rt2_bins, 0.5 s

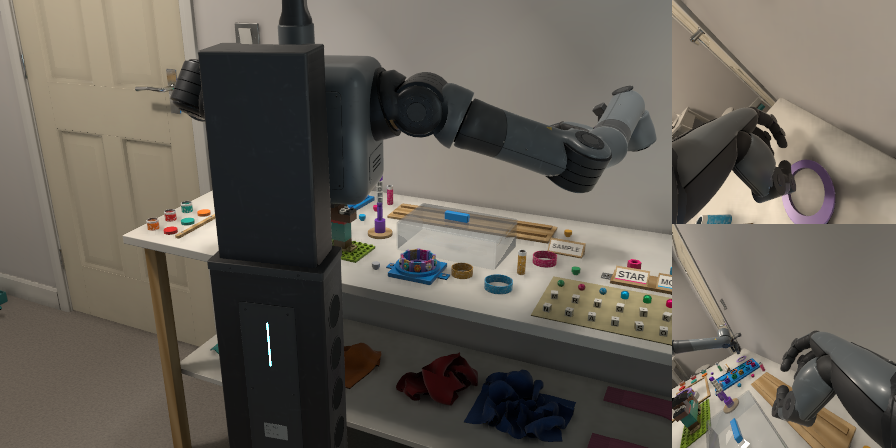R 498 -414 235, -16 84 -52, 95 28 15, 10, tips 17 28 108, 26 65 109, 6 44 75, -13 40 66. L 750 338 44, 0 -1 -100, -47 -88 1, 9, tips 17 -29 107, 26 -64 108, 6 -44 75, -13 -40 67. Base. Camera -1179 -463 725, 88 29 -38, 30 -95 -3

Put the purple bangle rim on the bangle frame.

0 128 128 128 128 128 128 228 128 128 128 128 128 128 128 128 128 128 128 128 133 122 118 128 128 79 233 128 128 128 128 128 128 128 128 128 128 128 128 128 128 128
